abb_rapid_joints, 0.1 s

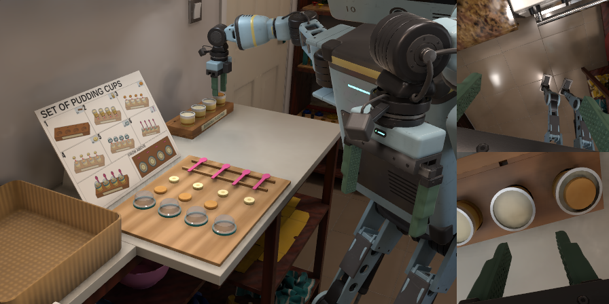R joints 94 120 -90 75 99 -80 13, 91 -797 976, -3 -1 -100, -86 -51 3, 51. L joints -15 140 40 80 129 -92 22, 507 362 1225, 0 0 -100, 0 -100 0, 110. Torso joints 462. Base. Camera 970 736 1560, -47 -77 -43, -86 51 2
T_ROB_R: MoveAbsJ [94.4,120.0,-90.3,74.7,99.3,-79.7,13.1], vmax, fine, tool0;
T_ROB_R: g_MoveTo 50.9;
T_ROB_L: MoveAbsJ [-15.0,139.6,40.2,79.7,129.2,-91.6,21.7], vmax, fine, tool0;
T_ROB_L: g_MoveTo 110.0;
Set_torso [461.5];
Set_base [0.0,0.0,0.0];

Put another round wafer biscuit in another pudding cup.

T_ROB_R: MoveAbsJ [94.1,122.4,-89.6,87.2,98.0,-78.7,23.2], vmax, fine, tool0;
T_ROB_L: MoveAbsJ [-14.8,139.6,40.3,79.7,129.2,-91.7,21.7], vmax, fine, tool0;
Set_base [-0.1,0.0,0.0];
